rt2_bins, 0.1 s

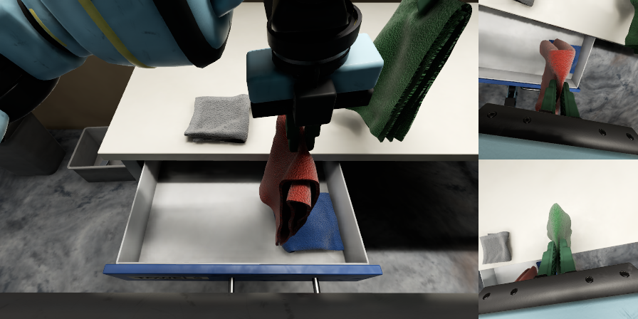R 580 -276 1063, 37 1 -93, 1 -100 0, 8. L 401 -81 972, 0 -17 -99, -1 -99 17, 9. Base. Head 0 56. Camera 214 0 1203, 56 0 -83, 0 -100 0

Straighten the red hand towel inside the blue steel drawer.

0 128 128 128 128 128 128 246 128 144 130 132 128 128 243 128 128 128 128 128
